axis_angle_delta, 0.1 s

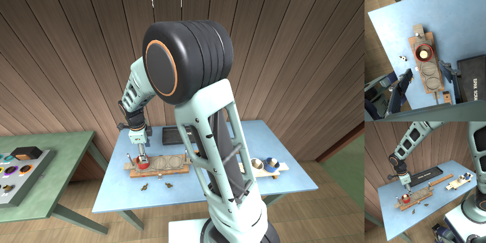R 401 278 164, 0 -1 -100, 100 1 0, 85. Base. Camera 3 128 718, 74 -6 -67, -8 -100 0

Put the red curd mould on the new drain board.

position: 0.3 3.0 -1.9; rotation: 0.86 -0.50 0.11 0.5
base: 0.0 0.0 0.0
